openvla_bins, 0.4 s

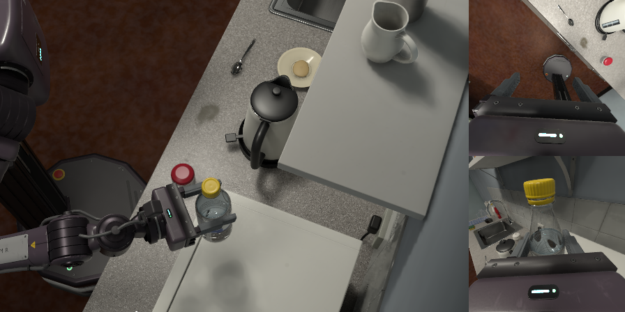R -23 86 1193, 91 -26 32, 38 83 -40, 63. L -199 -543 1473, 1 42 91, 22 88 -41, 110. Camera 2495, -1 -42 -91

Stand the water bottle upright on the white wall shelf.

128 123 118 128 128 128 138 128 128 128 128 128 128 255
